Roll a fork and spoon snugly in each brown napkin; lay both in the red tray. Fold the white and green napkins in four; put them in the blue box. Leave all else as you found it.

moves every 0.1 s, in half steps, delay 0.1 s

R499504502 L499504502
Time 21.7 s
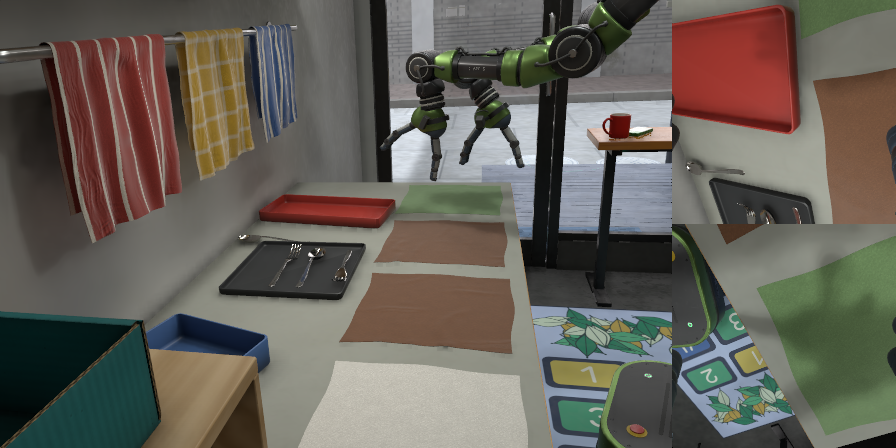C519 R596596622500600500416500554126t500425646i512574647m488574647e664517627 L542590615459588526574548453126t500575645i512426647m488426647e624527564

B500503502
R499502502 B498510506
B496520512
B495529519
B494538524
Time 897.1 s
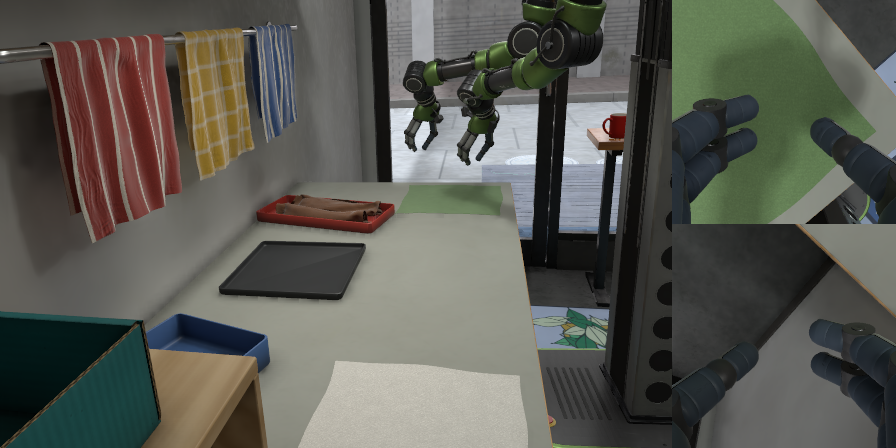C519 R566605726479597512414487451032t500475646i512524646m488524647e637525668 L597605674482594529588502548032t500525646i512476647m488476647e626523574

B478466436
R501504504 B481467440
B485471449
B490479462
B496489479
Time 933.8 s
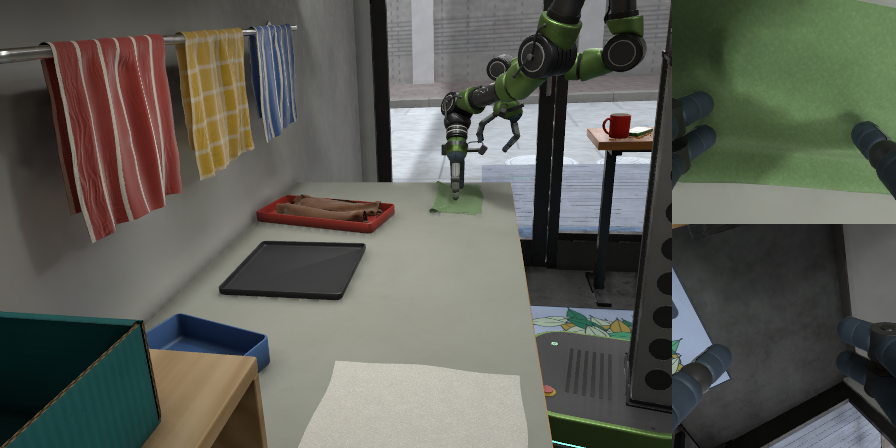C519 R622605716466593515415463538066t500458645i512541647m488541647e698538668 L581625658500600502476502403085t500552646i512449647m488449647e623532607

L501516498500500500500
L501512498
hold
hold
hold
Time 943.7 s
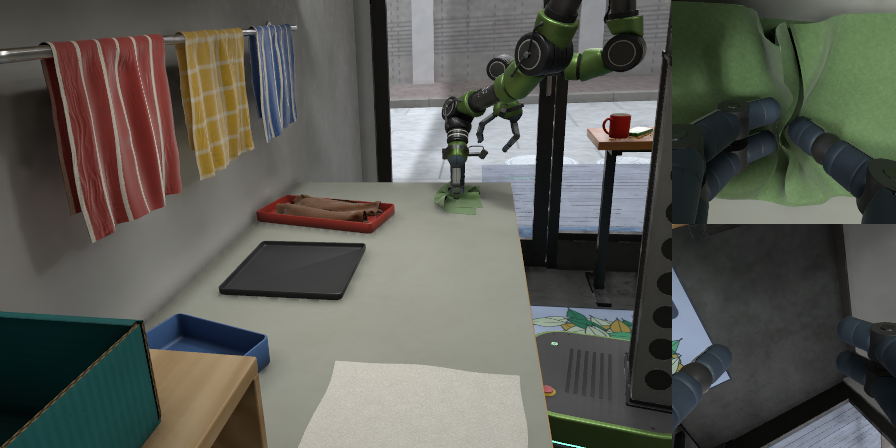C519 R622605716466593515415463538066t500458645i512541647m488541647e698538668 L581627658500600501476501403007t500512645i512489646m488488646e622531609

Lt500504501i500496501m500498501
Lt500507501i500496500m500496500
L500504498t500507501i500495500m500497500
Lt500510501i500493500m500494500
Li500496501
Li500498500m500497500
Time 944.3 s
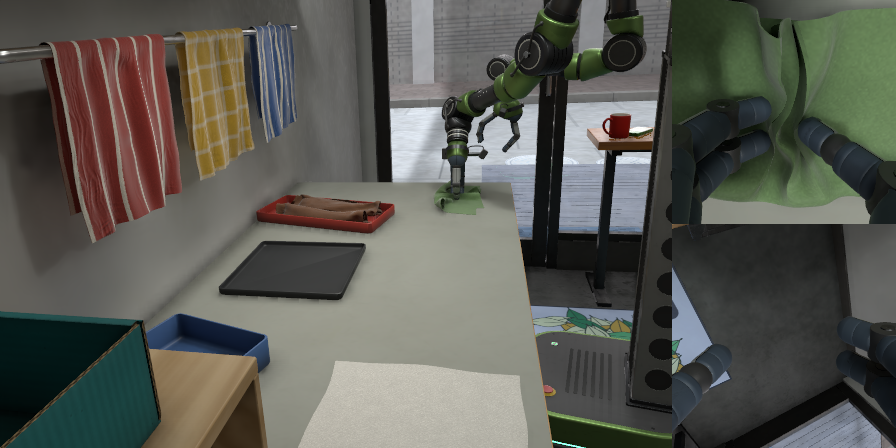C519 R622605716466593515415463538066t500458645i512541647m488541647e698538668 L581627658500600501476501403018t500518645i512483646m488484646e622530609

hold
L499504496t500507500i500497500m500497500
hold
Lt500509500i500495500m500495500
hold
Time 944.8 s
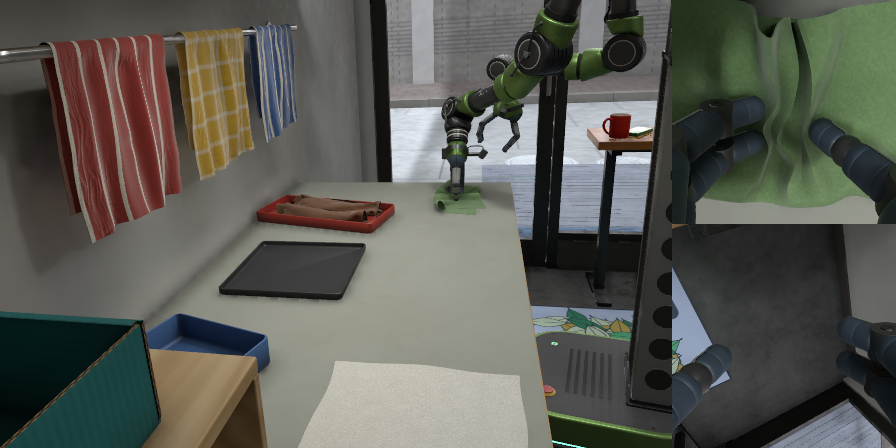C519 R622605716466593515415463538066t500458645i512541647m488541647e698538668 L581627658500600501476500403029t500525645i512479646m488480646e622530609

Lt500508500i500493500m500494500
Li500494500m500496500
L500504498t500507500i500491500m500494500
Li500492500m500495500
L500504498t500506500i500490500m500492500
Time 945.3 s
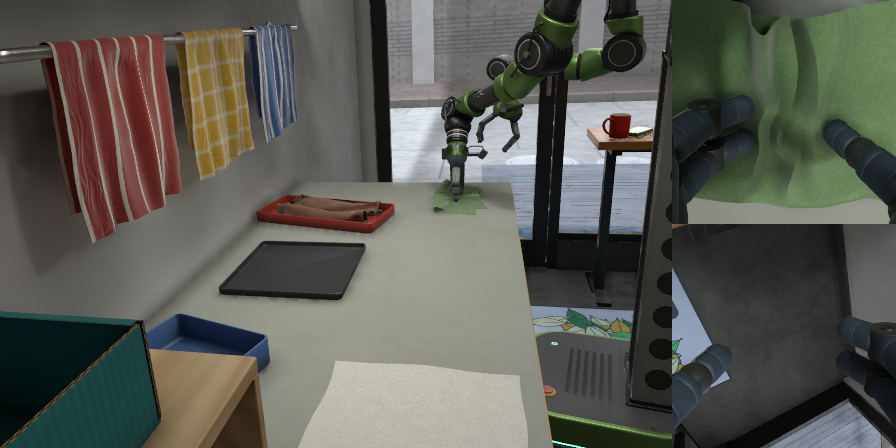C519 R622605716466593515415463538066t500458645i512541647m488541647e698538668 L581627658500600501476500403042t500533645i512473646m488474646e622530609

Lt500504501m500492501
L500504498t500505500i500491500m500490500
Lt500504501m500491501
Lt500506500i500497500m500490500
Li500500501m500492500
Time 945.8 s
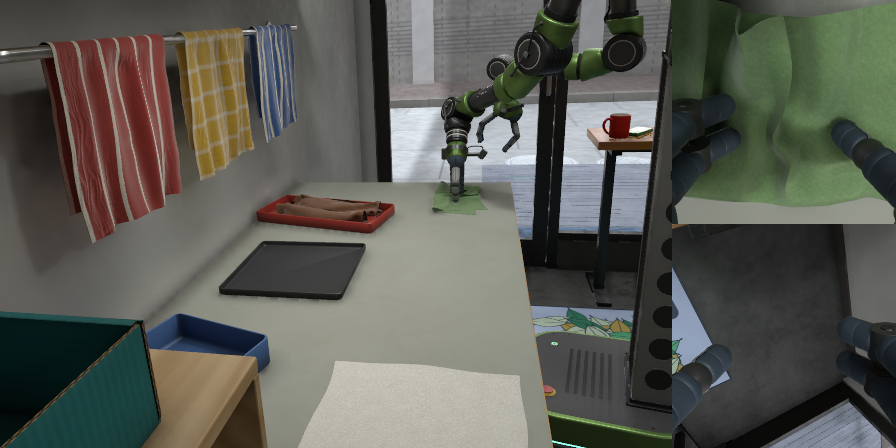C519 R622605716466593515415463538066t500458645i512541647m488541647e698538668 L580628658500600501476500403059t500539645i512461646m488464646e622530609

Lt500507500i500499501m500491500
Lt500505500i500500501m500493500
Lt500506500i500496500m500492500
hold
Lt500506500i500492500m500499500
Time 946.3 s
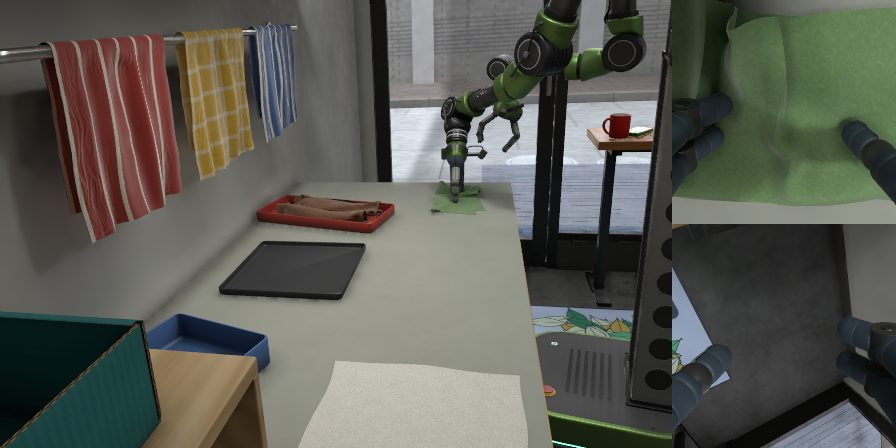C519 R622605716466593515415463538066t500458645i512541647m488541647e698538668 L580627658500600501476501403072t500546645i512461647m488454646e622530609

L500504498i500492500m500503500
Lt500506500i500489500m500501500
Li500491500
L501504498t500505500i500489500m500497501
hold
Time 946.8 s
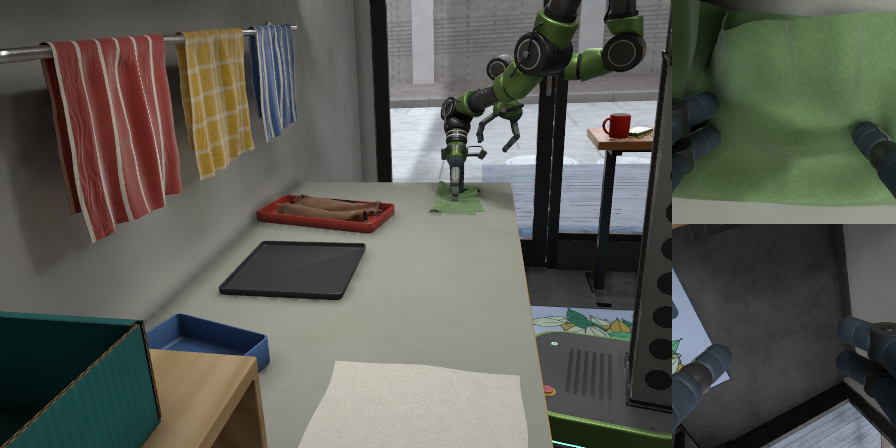C519 R622605716466593515415463538066t500458645i512541647m488541647e698538668 L580628658500600501476501403084t500553645i512451646m488452646e622530609

Lt500505499i500491499m500494500
L501504498t500502500i500496499m500493500
Li500499500m500490499
L500504498t500499501i500502501m500490500
Lm500492499
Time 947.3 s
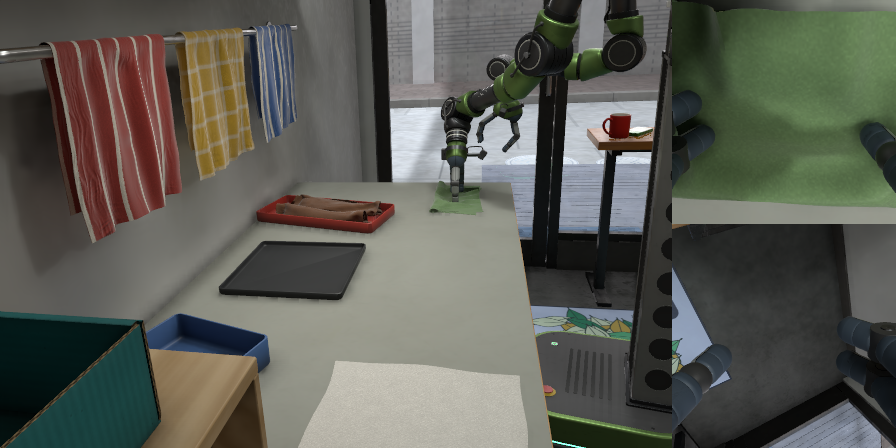C519 R622605716466593515415463538066t500458645i512541647m488541647e698538668 L580628657500600501476501403095t500557645i512442646m488449647e622531608

hold
L500498498t500499500m500498500
L500490498502500500500t500495500i500504500m500504500
L501480498t500491500i500507500m500508501
L501474498504500499500t500489500i500508500m500511501
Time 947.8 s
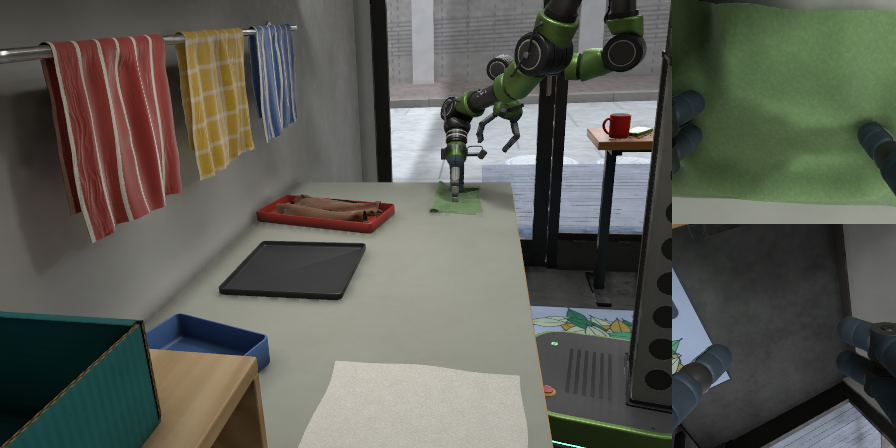C519 R622605716466593515415463538066t500458645i512541647m488541647e698538668 L580627657500600501476501403096t500555646i512444647m488441646e622531608

L501472498504500499500t500503500i500499500m500501500
L502474500504500499500t500507500i500496500
L501480498
L502488500502500500500
hold
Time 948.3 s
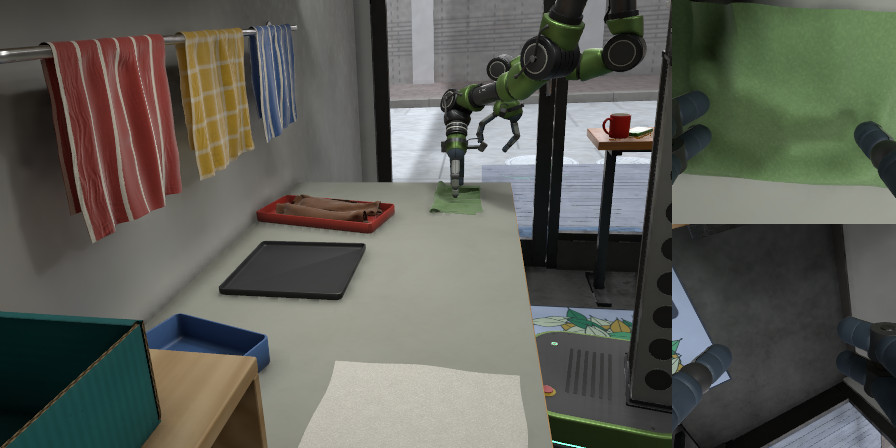C519 R622605716466593515415463538066t500458645i512541647m488541647e698538668 L580622657501600503476503403092t500555646i512446647m488446647e624533604

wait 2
L500500498
R501506498
R501516498e500516500 Le504518493
R501528498e500528500 Le507532488
R501536498e500538500 Le509544486
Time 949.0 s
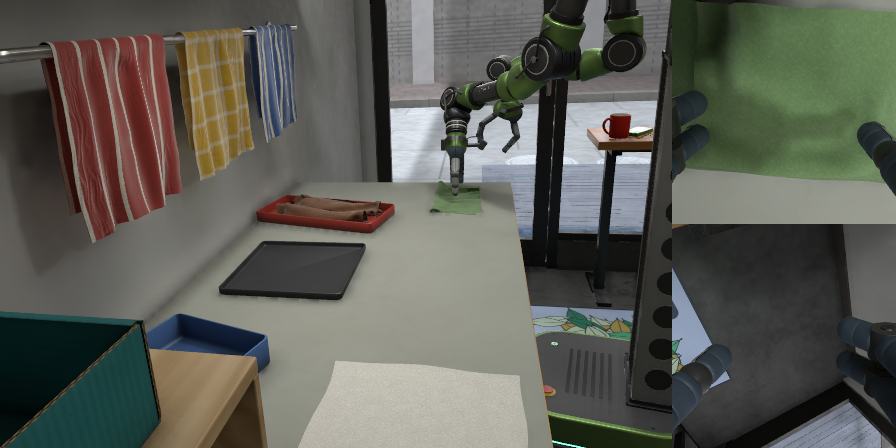C519 R622606716466593515415463538066t500458645i512541647m488541647e698538668 L580621657501600504476504403093t500556646i512445647m488445647e625533603

R501538498e500540500 Le509546486
R501538498e500538500 Le505542488
R500532500e500532500 L502502500e504534493
R500520500 Le503522495
hold
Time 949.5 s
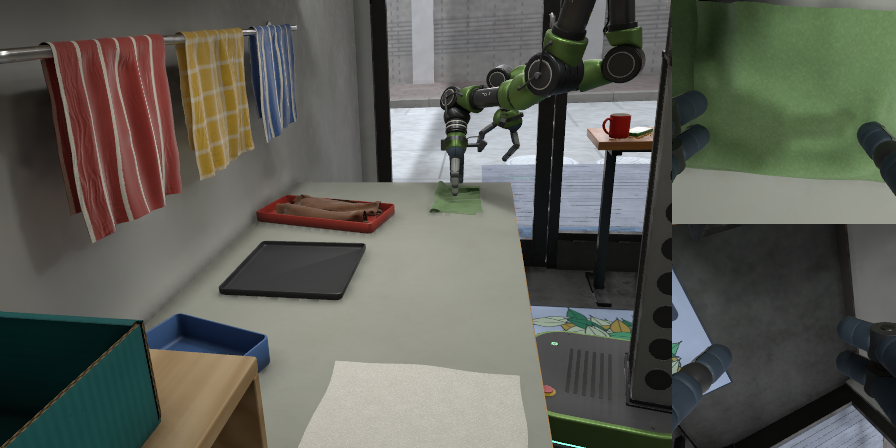C519 R622613716466593515415463538066t500458645i512541647m488541647e698546668 L580621657501600504476504403093t500556646i512445647m488445647e626542600

hold
R501502498
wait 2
R507500503 L505502511m500501500
R512498505 L508502525502500500500t500496500i500503500m500504500
R516498508 L511502537t500497500
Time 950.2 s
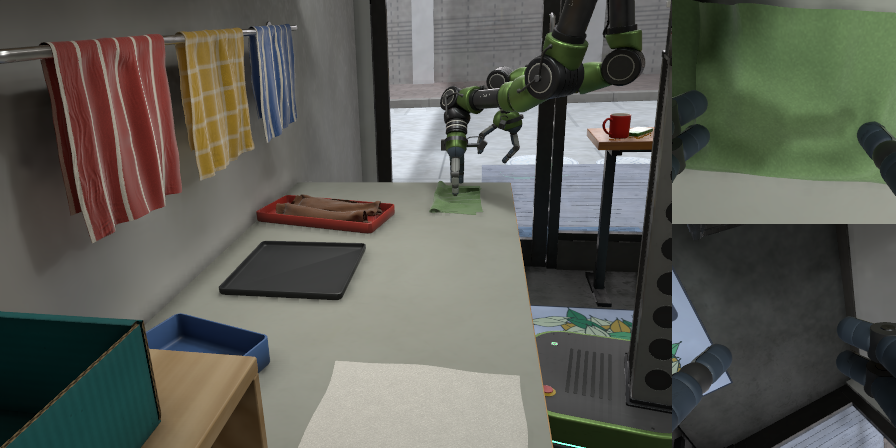C519 R622614716466593515415463538066t500458645i512541647m488541647e698547668 L580621658501600504476504403093t500556646i512445647m488445647e626543600

R517498510 L514502540t500496500i500505500m500505500
R517498510 L514500540t500496500i500505500m500505500
R517498510 L514502540502500500500t500496500i500505500m500505500
R516498508 L512500540t500496500i500505500m500505500
R517496510 L514502540t500496500i500505500m500505500
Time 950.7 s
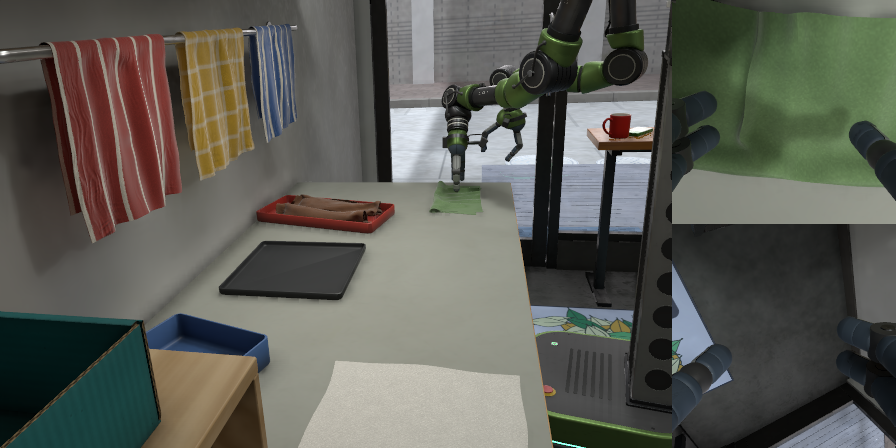C519 R626613719466593515415463538066t500458645i512541647m488541647e699547666 L583621667501600504476505403081t500550646i512452647m488452646e625541607

R517496510 L514500540502500500500t500496500i500505500m500505500
R517496510 L514502540t500495500i500505500m500505500
R517498510 L512500540504500499500t500495500i500505500m500505500
R517498510 L514502540t500495500i500505500m500505500
R516498508 L514500540t500495500i500505500m500505500
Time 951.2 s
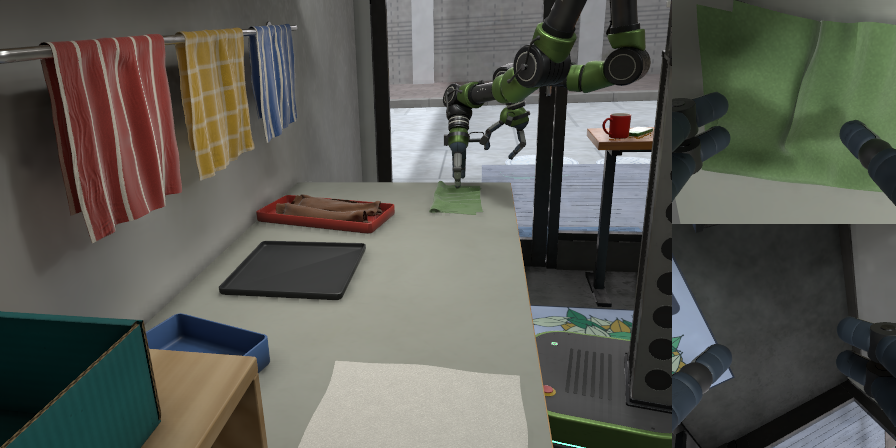C519 R629612721466593515415463538066t500458645i512541647m488541647e699547665 L585621675501600506476506403068t500544646i512458647m488459646e623538614

R516496508 L513502538t500495500m500503500
R514498505 L508500527i500503500m500503500
Lm500501500
Li500501500
hold
